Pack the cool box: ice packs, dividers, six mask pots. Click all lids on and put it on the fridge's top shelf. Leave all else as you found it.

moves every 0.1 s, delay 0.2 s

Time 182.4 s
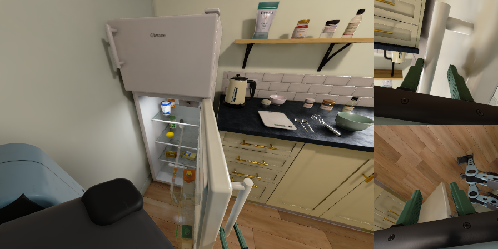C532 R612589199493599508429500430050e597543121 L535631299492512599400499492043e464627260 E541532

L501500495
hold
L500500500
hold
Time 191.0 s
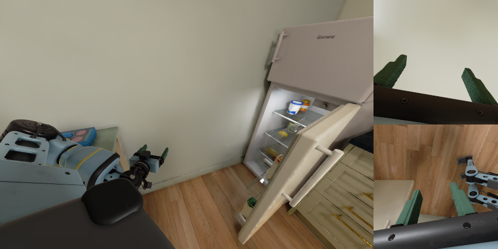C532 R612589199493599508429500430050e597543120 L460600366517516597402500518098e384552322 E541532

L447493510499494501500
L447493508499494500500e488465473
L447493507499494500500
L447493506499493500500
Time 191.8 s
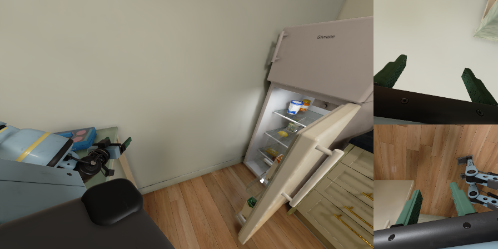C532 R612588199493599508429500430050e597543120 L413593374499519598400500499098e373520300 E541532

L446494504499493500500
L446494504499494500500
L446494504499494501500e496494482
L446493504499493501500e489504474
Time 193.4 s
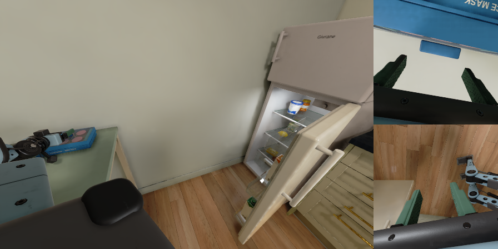C532 R612588199493599508429500430050e597543120 L336591385470524592405500470098e362531272 E541532

L494513515e498521508
L494516514500499500500e498523509
L495516509500499500500e499520506
L498510505e500512503
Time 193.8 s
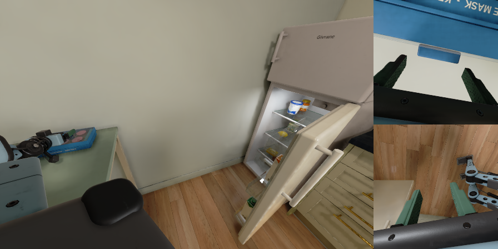C532 R612589199493599508429500430050e597543120 L335594388470524592405500470098e361535275 E541532

L500503501
hold
L500500500500500500460
L500500500500500500460
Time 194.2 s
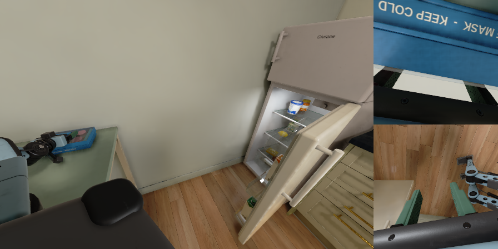C532 R612588199493599508429500430050e597543120 L334598390470524592405500469098e361541276 E541532

L500500500500500500460
L500500500500500500460
L500500500500500500490
L500500500500500500490
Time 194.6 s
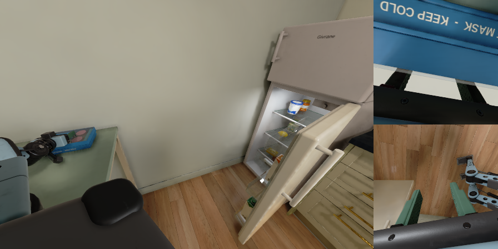C532 R612588199493599508429500430050e597543120 L334598390470524592405500469070e361541276 E541532

L500498500500500500490
L500489500
L501478499
L505468497501497500500
L513465494502494501500
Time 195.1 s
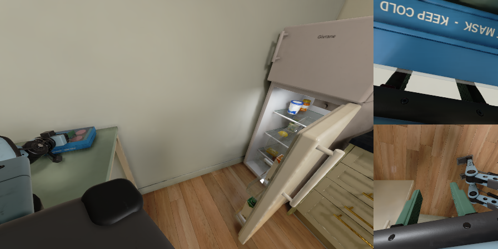C532 R612588198493599507429500430050e597543120 L334596390470525592405500469070e361540276 E541532

L524476491502490501500
L531489487502485500500
L535497484501483500500
L536498482501483500500
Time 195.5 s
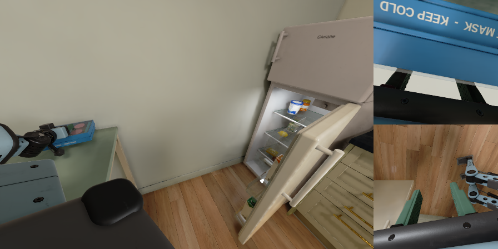C532 R612588199493599508429500430050e597543120 L341586387458524587410500457070e364526277 E541532

L536498479501484500500
L537498476501484501500
L537497475502483501500
L537498475502484500500
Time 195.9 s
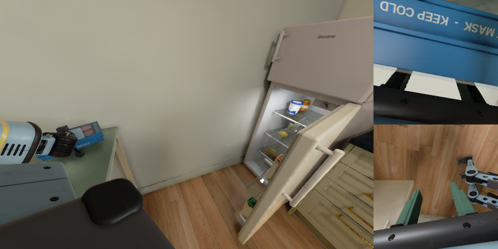C532 R612588198493599508429500430050e597543120 L356586378437525573424499435070e366521283 E541532

L533498478502486500500
L526497482502489501500
L515497490502494501500
hold
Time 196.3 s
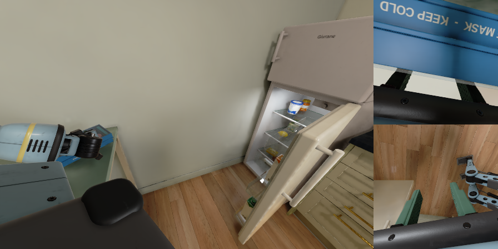C532 R612588198493599508429500430050e597543120 L371586367421525556442499419070e368527292 E541532

hold
hold
L500497499
hold
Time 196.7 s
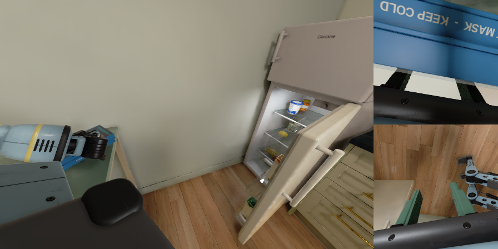C532 R612588198493599508429500430050e597543120 L374586366420524554444500417070e368529295 E541532

B503500498
B509501491
B519502482
B529503473
B538504465
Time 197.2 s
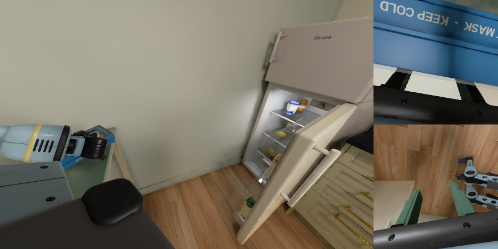C532 R612588199493599508429500430050e597544121 L374586366420524554444500417070e368529294 E541532

B546504457
B553504450
B559504445
B563505441
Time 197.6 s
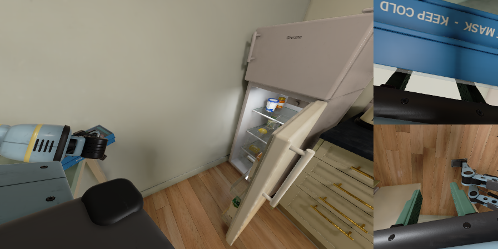C532 R612588198493599508429500430050e597543120 L374586366420524554444500417070e365529291 E541532

L502498500 B566505438
B567504437
B566504438
B565504439
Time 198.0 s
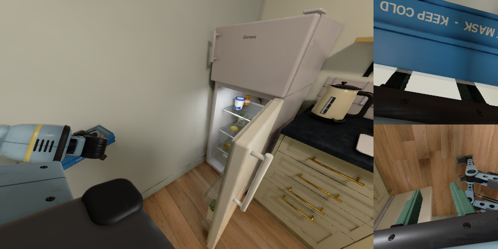C532 R612588198493599508429500430050e597543120 L374586366420524554444500417070e364529289 E541532

B562504442
L500497499500500501500 B557504446
L500497498 B550504452
B543504459
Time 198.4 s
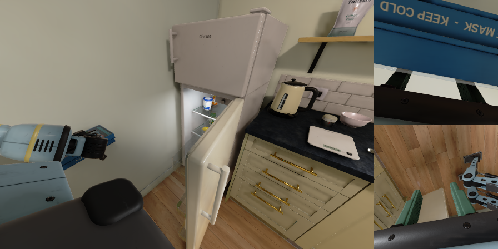C532 R612588198493599508429500430050e597543119 L374586366420524554444500417070e365529290 E541532

B535503467
B527503475
B517502484
B507501493
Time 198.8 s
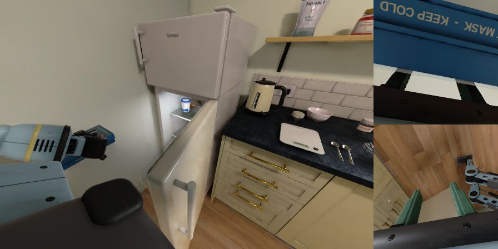C532 R612588198493599507429500430050e597543120 L374586366419524554444499417070e366529293 E541532

hold
hold
hold
hold
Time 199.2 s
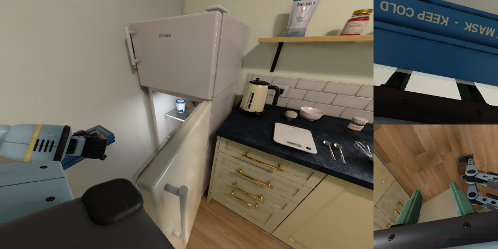C532 R612588199493599508429500430050e597543120 L374586366419524554444500417070e369529296 E541532

hold
hold
hold
B500501499
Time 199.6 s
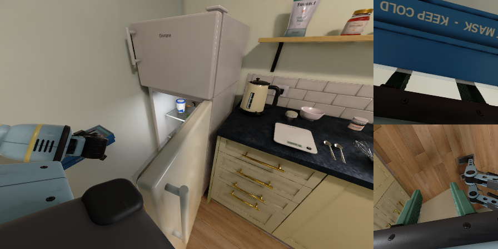C532 R612588198493599508429500430050e597543120 L374586366419524554444499417070e368529295 E541532

B498503496
B496506492
B495509487
B493513482
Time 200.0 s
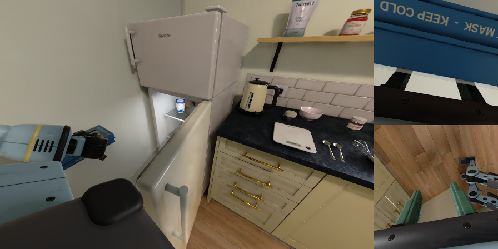C532 R612588198493599508429500430050e597543120 L373586366419524554444499417070e368529295 E541532

B491517478
B489520474
B488522470
B486525466
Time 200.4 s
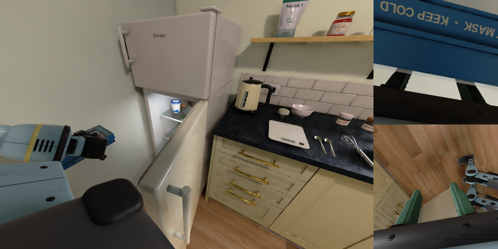C532 R612588199493599508429500430050e599543121 L374586366419524554444499417070e368529294 E541532

B485528463
B484530460
B483533457
B482535454
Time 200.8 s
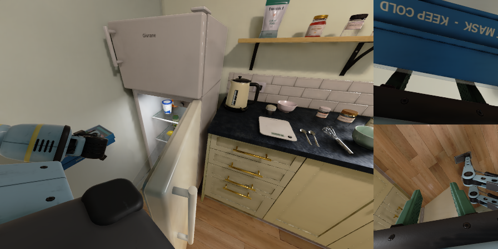C532 R612588199493599508429500430050e600543122 L374586366419524554444500417070e369529293 E541532

B482536452
B481537450
B480538449
B480539448
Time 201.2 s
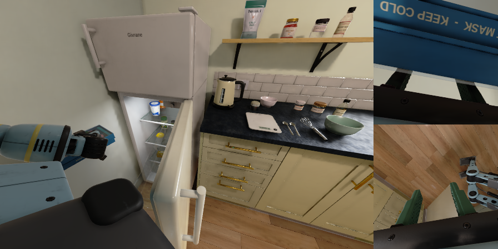C532 R612588198493599508429500430050e601543122 L374586366419524554444500417070e369529293 E541532

B480540448
B480540448
B480539448
B480538448
